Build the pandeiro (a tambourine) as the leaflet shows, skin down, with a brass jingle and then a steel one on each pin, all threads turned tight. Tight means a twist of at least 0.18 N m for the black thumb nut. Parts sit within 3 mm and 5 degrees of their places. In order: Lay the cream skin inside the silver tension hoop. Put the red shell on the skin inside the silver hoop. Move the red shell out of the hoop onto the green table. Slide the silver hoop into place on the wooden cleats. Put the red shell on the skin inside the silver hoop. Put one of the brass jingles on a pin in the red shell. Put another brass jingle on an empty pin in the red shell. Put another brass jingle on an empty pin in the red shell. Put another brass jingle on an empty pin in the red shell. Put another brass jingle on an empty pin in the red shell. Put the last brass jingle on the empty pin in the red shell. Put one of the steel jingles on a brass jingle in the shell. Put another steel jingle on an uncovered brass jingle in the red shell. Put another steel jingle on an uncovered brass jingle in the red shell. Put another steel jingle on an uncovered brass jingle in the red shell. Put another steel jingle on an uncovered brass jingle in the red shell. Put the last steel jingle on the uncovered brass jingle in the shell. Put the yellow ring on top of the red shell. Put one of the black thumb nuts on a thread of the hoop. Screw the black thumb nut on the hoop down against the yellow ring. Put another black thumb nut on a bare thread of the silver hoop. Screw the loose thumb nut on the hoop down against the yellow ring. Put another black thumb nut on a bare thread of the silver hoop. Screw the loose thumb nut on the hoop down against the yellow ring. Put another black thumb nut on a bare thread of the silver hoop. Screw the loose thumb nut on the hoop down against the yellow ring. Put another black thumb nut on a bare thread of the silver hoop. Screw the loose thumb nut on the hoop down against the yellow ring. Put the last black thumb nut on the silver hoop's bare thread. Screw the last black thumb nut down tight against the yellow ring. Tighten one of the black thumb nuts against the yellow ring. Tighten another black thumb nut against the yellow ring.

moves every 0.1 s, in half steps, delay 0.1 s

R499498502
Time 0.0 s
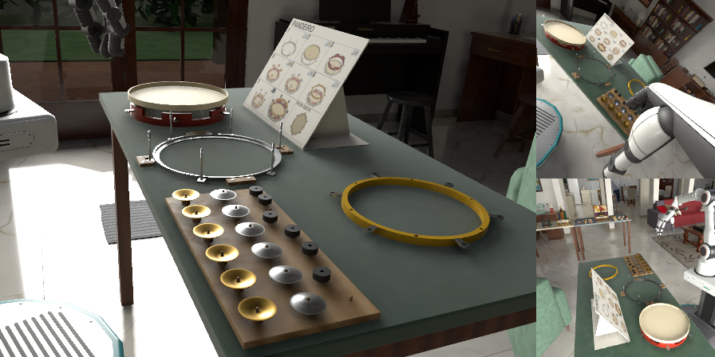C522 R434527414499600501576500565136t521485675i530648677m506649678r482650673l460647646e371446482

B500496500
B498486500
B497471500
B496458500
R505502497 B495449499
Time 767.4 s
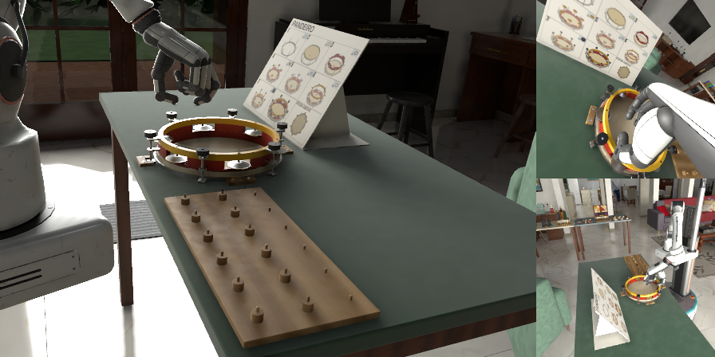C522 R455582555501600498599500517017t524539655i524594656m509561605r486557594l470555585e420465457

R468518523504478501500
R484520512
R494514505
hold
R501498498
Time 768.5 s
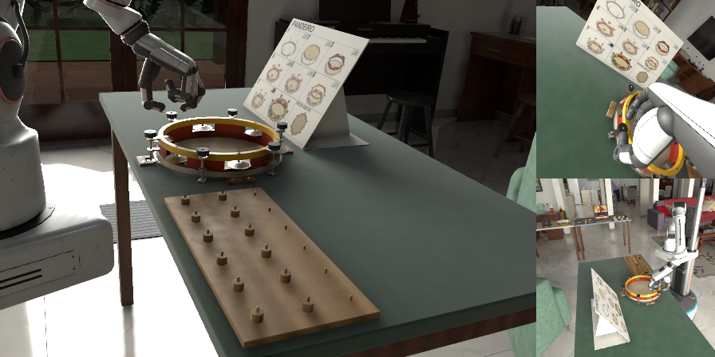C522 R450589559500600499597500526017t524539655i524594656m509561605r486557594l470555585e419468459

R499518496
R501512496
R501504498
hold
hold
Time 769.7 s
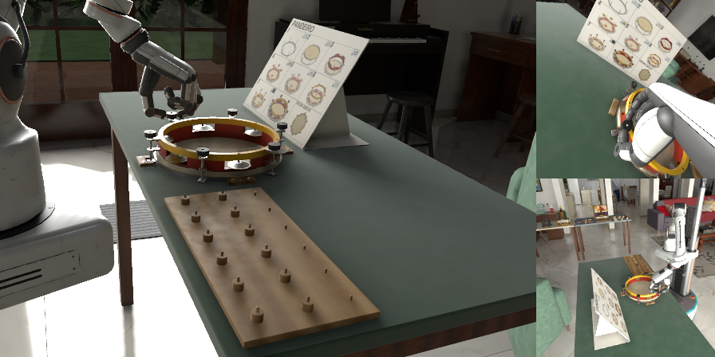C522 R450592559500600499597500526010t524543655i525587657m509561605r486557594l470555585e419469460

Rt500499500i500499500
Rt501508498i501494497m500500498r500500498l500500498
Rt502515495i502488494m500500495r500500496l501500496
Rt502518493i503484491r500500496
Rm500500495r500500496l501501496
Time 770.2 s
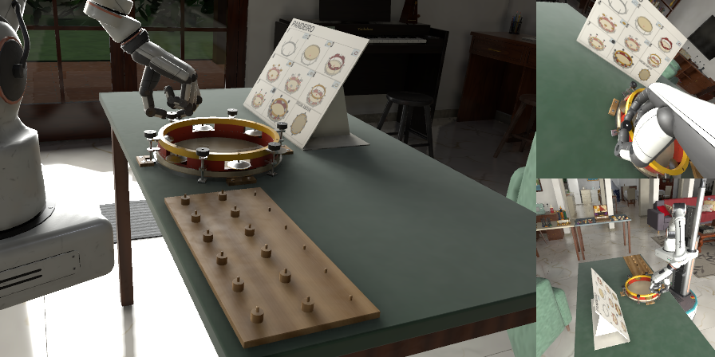C522 R450592559500600499597500526006t525546654i525585656m509561601r486557590l470555581e419469460

Rt502517493i503483492m500500496r500500496l501501496
R499496497501510503500m500500496r499500496
R499496497501532503500m500500496r499501496l500501497
R499496497500548500500m500500496r500501496l500501497
R497498497498554499500m500500496r500501496l500501497
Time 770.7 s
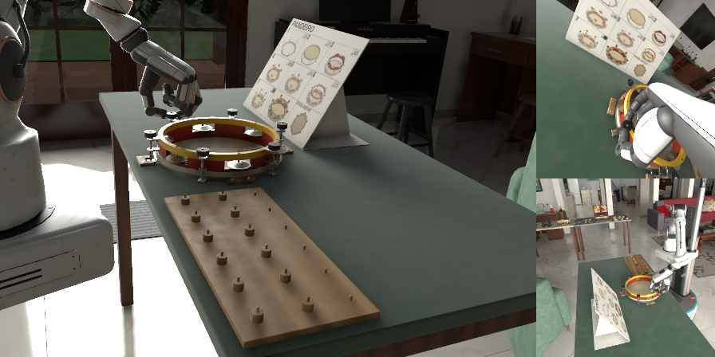C522 R450592560500600500600500506006t521546654i525585656m509562595r486557584l470557576e418473464

R497498495500554500500m500500496r500501497l500501497
R497498495500552500500
R497498495498544499500t509518492i503484492m500502498r499502498l500501498
R498498493498532499500
R499498491499522502500
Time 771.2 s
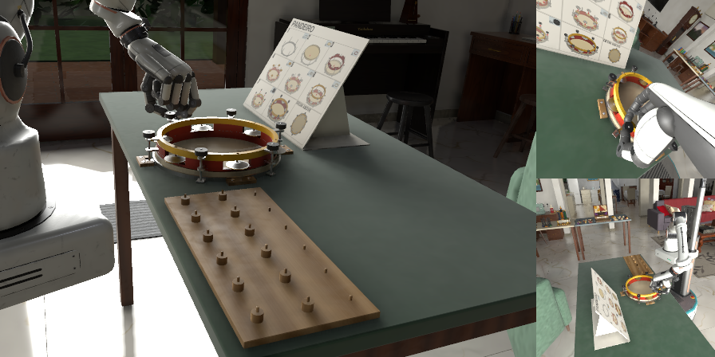C522 R450592560500600500593500464006t522546654i526583656m509563590r486559580l469559573e417484472

R497498491500518500500i502486493m500501499r500502499
R497498491500518500500
R497498491500520500500
R499498496500498500500
R499498496
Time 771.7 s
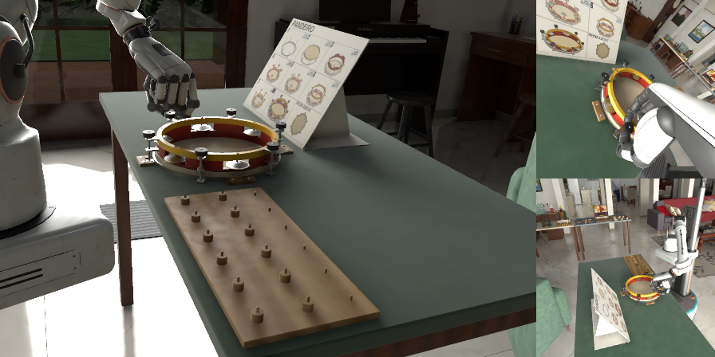C522 R450592561500600499589500455006t521546654i526582656m509564589r486561580l469559572e418488475

hold
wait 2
R499498497500500500500
Rt507517493l500501500
hold
hold
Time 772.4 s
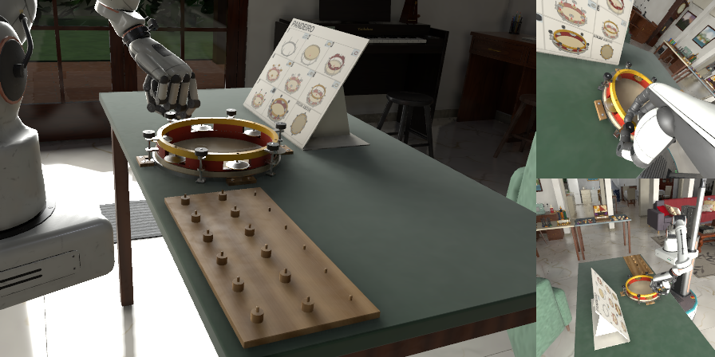C522 R450592561500600499590500457006t522546654i526583656m509564589r486561579l469560572e418488475

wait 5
Rt504509497i501493497
R499496496t500499500i500499500
R500494494i500501500
R500496494t500498500i500501500
Ri500502499
Rt501498499i500502499
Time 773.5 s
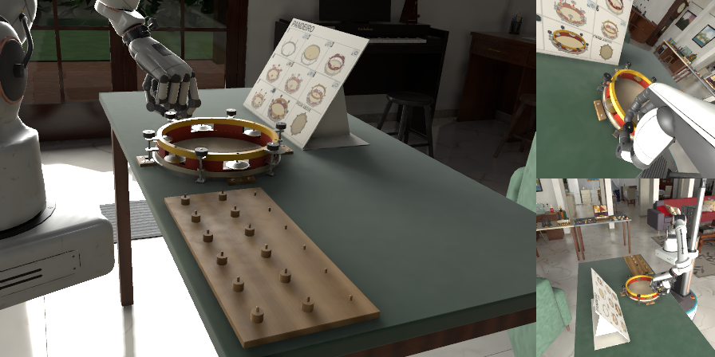C522 R450592560500600499590500457010t522544654i525585657m509564589r486561579l469560572e418488474

Rt501492501i499510500m500498506r500500504l501497503
R501498498503500499500t500485502i497517499m500499508r500499506l500498504
R501498498t497484511i496521508m500499508r500495507l501497508
R501496498500500500500t496491513i497514513m500500509r500497508l501499505
Rt498497508m500499508r500501505
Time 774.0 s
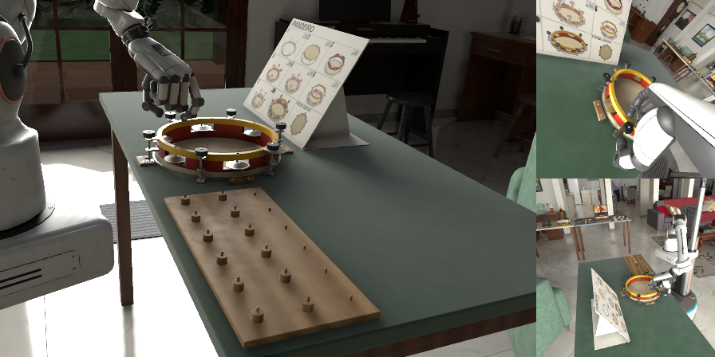C522 R449591561501600500590500457034t520527664i522602661m509562599r486557588l469556579e418487474

R502506494t499500503i499507509r500501505l501500502
R502514494t499499501i499509507m500500503l500500502
Rt501498501i498512506l500500502
Rt502499500i498513505r500499502l500500503
Ri498515504
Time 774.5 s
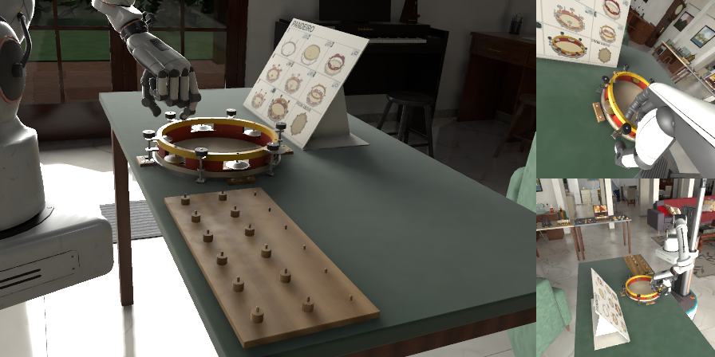C522 R449589561502600500590498456035t520525667i522601668m509562605r486558593l469556582e417487474

Rt501499500i498516504
Ri498518504l501499501
R504510493i498519504
R504492493i498520503
R501466496i499511500
R494426505i501493497
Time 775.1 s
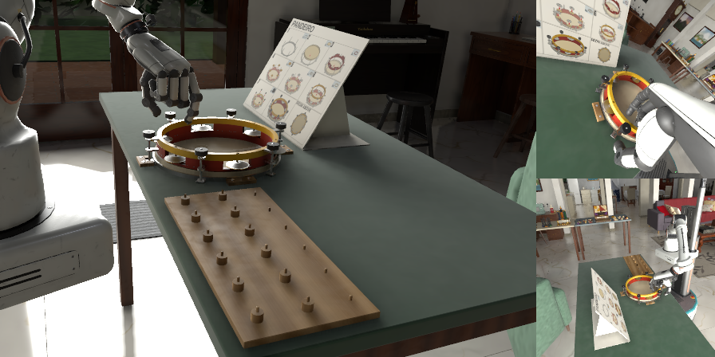C522 R450588560501600499590499456045t521525667i520620672m509562605r486557594l470555585e418485473

R482412511i501489498
R466408521i501490498
R458414529
R456430533
R459448529
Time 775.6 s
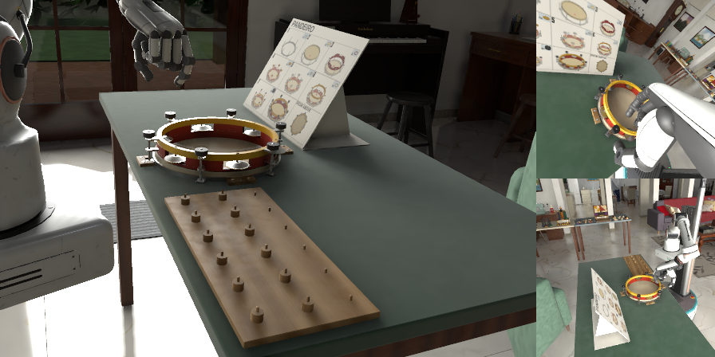C522 R442565566500600500590500456039t521524667i521608669m509562605r486557594l470555585e414487474

R466460523
R479472514
R490488505
hold
hold
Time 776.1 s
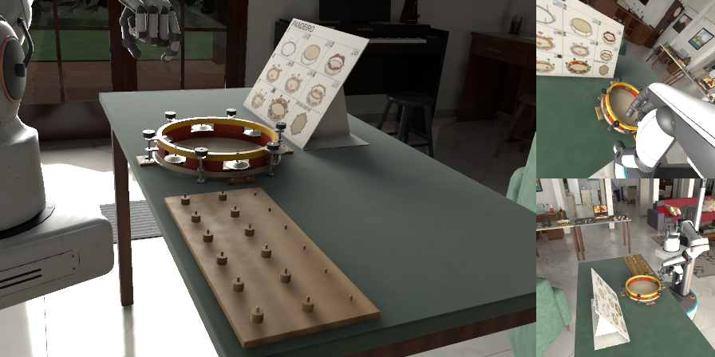C522 R436557571500600500590499456039t521524667i521608669m509562605r486557594l470555585e412495478

hold
hold
hold
hold
hold
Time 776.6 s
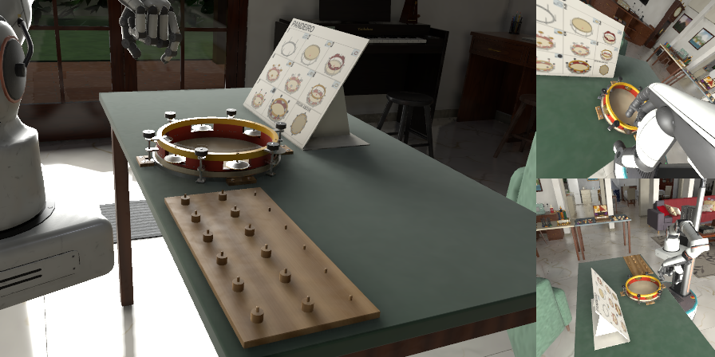C522 R436557571500600500590500456039t521524667i521608669m509562605r486557594l470555585e412495478

hold
hold
hold
hold
hold
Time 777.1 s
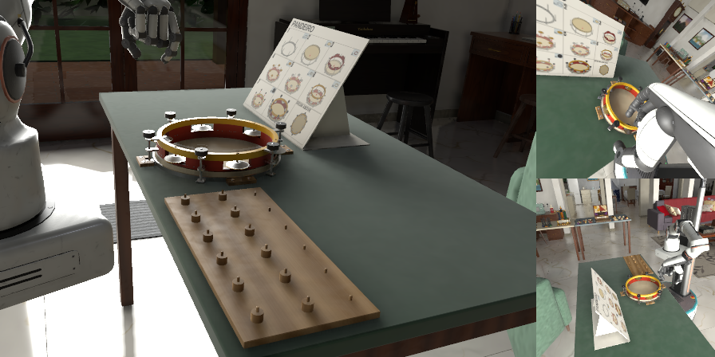C522 R436557571500600500590500456039t521524667i521608669m509562605r486557594l470555585e412495478

done
